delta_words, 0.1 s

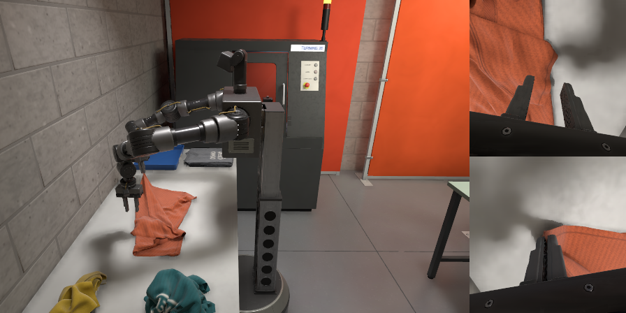R -555 838 1749, 14 99 0, 99 -14 0, 2. L -472 801 1262, 1 100 0, -100 1 4, 36. Base. Camera 934, 0 39 92, 100 -1 0

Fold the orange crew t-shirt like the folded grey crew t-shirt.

R right 0 open 2 L left 8 down 29 near 1 cw 2 tipleft 1 B500500500
